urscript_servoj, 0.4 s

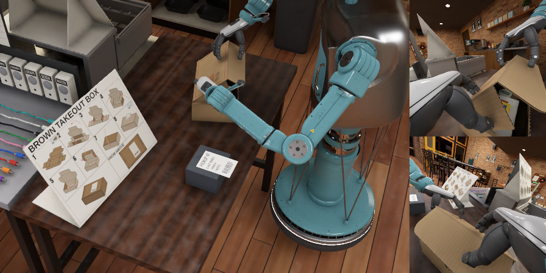R joints 82 41 -75 128 46 -69 85, 470 -32 963, -1 42 -91, 98 19 8, 62, tips 16 9 124, 21 85 126, 4 86 125. L joints 44 36 -31 98 85 -60 0, 520 103 904, -20 -58 -79, -79 57 -23, 69, tips 15 -6 125, 21 -89 126, 4 -91 125. Torso joints 250. Base. Camera 467 1506 2078, 4 -71 -71, -100 -7 2
servoj([1.4322, 0.7138, -1.3076, 2.2413, 0.7967, -1.2009, 1.4845]) # right
rq_move(91) # right
set_thumb([0.016, 0.009, 0.124]) # right
set_index([0.021, 0.085, 0.126]) # right
set_middle([0.004, 0.086, 0.125]) # right
servoj([0.7692, 0.6319, -0.5343, 1.7185, 1.4900, -1.0555, 0.0018]) # left
rq_move(71) # left
set_thumb([0.015, -0.006, 0.125]) # left
set_index([0.021, -0.089, 0.126]) # left
set_middle([0.004, -0.091, 0.125]) # left
set_torso([0.250])
set_base([0.000, 0.000, 0.0000])

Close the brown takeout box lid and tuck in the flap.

servoj([1.3058, 0.7343, -1.3649, 2.2909, 0.4232, -1.1396, 1.5197]) # right
rq_move(104) # right
set_thumb([0.015, 0.013, 0.125]) # right
set_index([0.021, 0.082, 0.126]) # right
set_middle([0.004, 0.083, 0.125]) # right
servoj([0.7719, 0.6305, -0.5367, 1.7161, 1.4876, -1.0580, 0.0051]) # left
rq_move(90) # left
set_thumb([0.016, -0.010, 0.125]) # left
set_index([0.020, -0.085, 0.126]) # left
set_middle([0.004, -0.087, 0.125]) # left
set_base([0.000, 0.000, 0.0001])
